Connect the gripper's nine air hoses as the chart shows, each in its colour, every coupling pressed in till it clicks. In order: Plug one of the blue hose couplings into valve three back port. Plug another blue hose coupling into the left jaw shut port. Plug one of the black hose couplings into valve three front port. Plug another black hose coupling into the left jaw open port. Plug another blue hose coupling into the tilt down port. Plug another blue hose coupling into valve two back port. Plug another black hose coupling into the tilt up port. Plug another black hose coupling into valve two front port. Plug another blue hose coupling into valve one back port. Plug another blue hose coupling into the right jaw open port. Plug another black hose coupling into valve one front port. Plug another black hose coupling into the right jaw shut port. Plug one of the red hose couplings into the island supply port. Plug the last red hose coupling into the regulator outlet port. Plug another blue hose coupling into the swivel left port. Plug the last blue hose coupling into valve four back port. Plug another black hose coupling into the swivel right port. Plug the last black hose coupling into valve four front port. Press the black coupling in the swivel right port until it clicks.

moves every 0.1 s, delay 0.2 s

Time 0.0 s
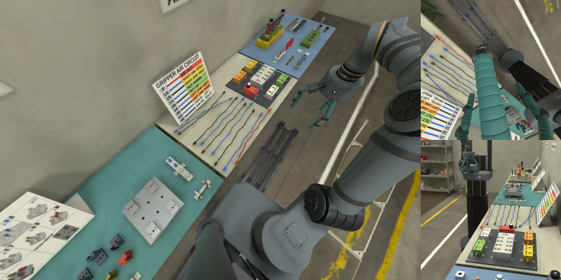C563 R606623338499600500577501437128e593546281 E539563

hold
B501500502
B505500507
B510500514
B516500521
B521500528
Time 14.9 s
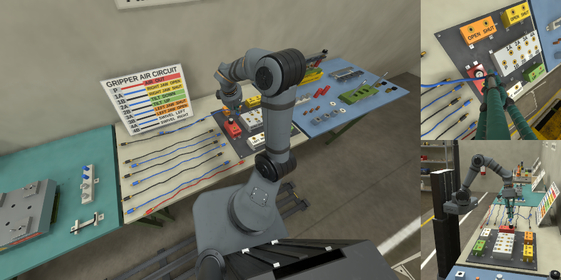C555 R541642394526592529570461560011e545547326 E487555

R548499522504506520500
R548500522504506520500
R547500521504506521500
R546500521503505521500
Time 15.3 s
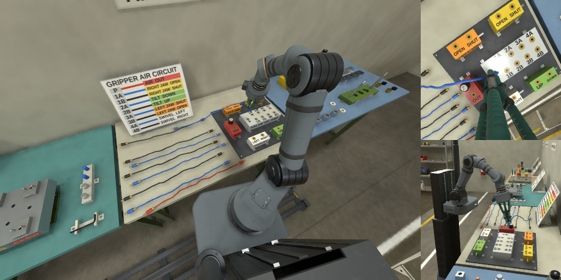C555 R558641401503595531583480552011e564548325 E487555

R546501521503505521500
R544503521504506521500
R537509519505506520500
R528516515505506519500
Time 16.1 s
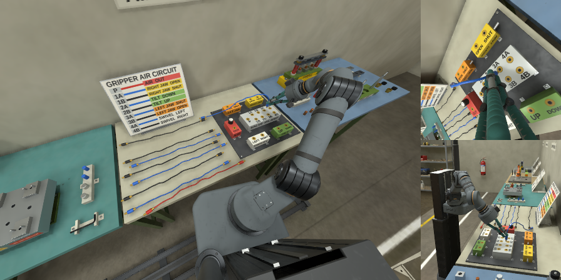C555 R594646418455577545588530537011e600570336 E487555

hold
hold
hold
R499500500
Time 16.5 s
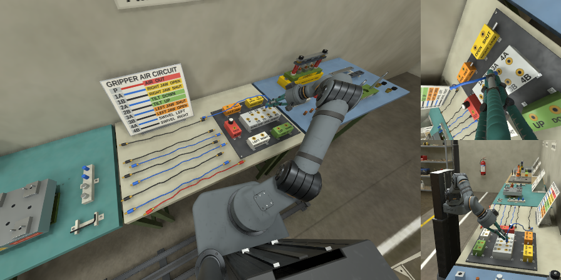C555 R594649419453575547588533535011e602572336 E487555

hold
R498500500
hold
hold
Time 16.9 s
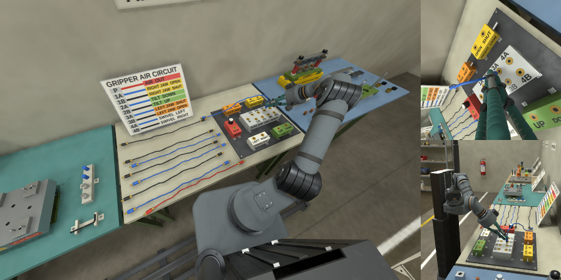C555 R594649419453575547588533536011e602572336 E487555

hold
hold
hold
R500503501500500501500
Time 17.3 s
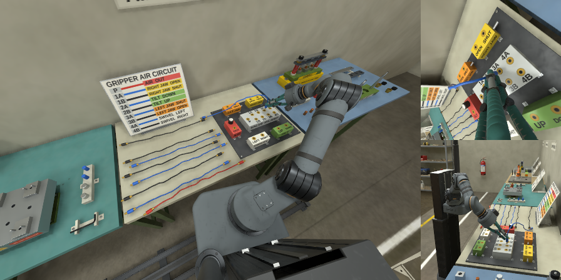C555 R594649419453575547588533536011e601572336 E487555

R500506502499500502500
R500507502
R500506501
R500506499
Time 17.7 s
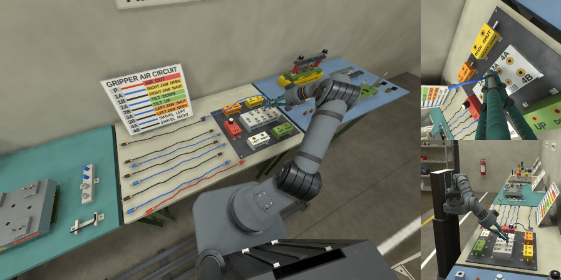C555 R594650419452574547587534535011e602574337 E487555

R500506499
R500507500
R500507500
R500507500
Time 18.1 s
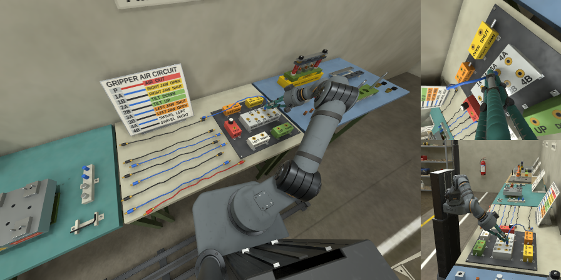C555 R594653419452574547587535535011e602575338 E487555

hold
hold
hold
R499506501e501506500
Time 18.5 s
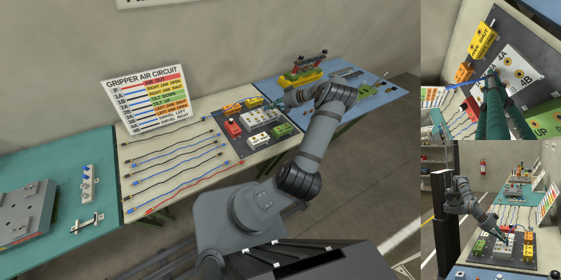C555 R594654419451574547587535535011e603576338 E487555

R499509501499500500500
R499513501
R498515502498500499500
R498515502
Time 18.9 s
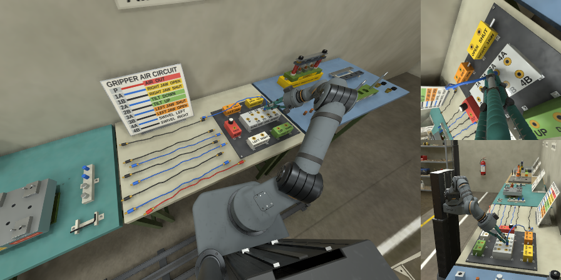C555 R594655419451574547587535535011e603577338 E487555

R498510501
R499507500
R500503500499499500500
R500502500
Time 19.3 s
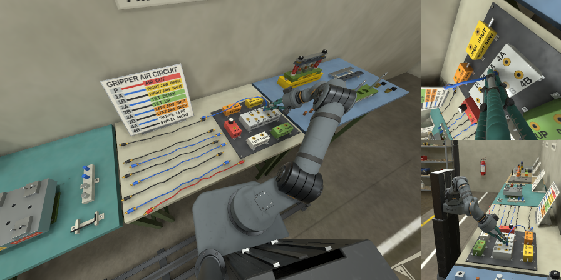C555 R594656420452574547587535535011e603578339 E487555

hold
hold
R499500500
R499499500
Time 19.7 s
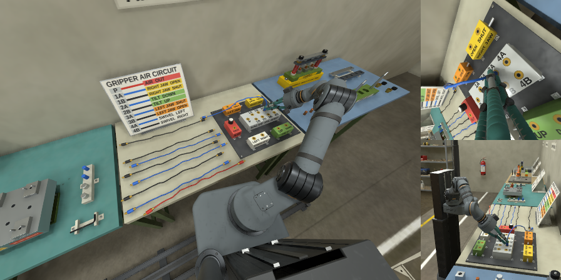C555 R594656419451574546587535535011e603578338 E487555

R499498500
hold
hold
R500497499
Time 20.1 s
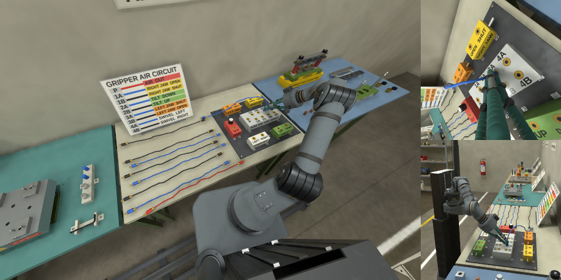C555 R593656419451574546587535535011e603577338 E487555

hold
hold
R500498500501500501513
hold
R500499499500500500500
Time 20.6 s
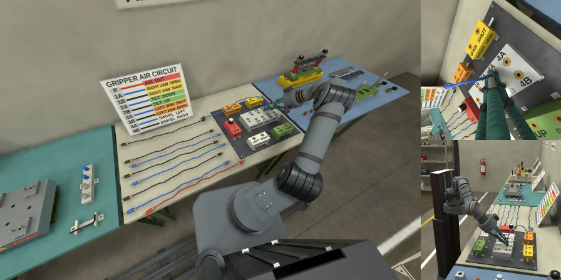C555 R593656419451575546587535535011e603577338 E487555

hold
hold
hold
R502497498
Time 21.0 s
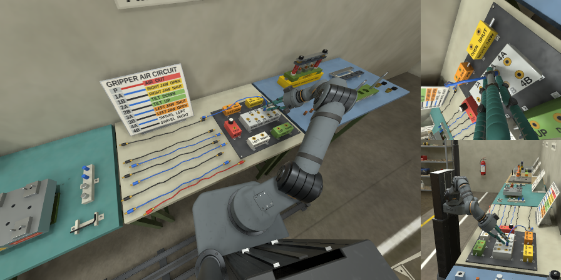C555 R594655419451574546587535535024e603577338 E487555

R506491494499500500500
R508485489499500501500
R507481485499499501500
R499482483499498502500
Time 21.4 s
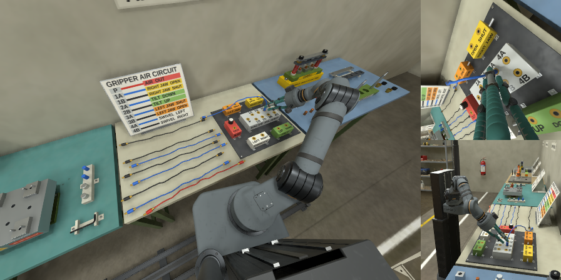C555 R595652417451574546587536535024e604576337 E487555

R486487483501498502500
R472493483502498502500
R461496481503498503500
R454498481504497503500
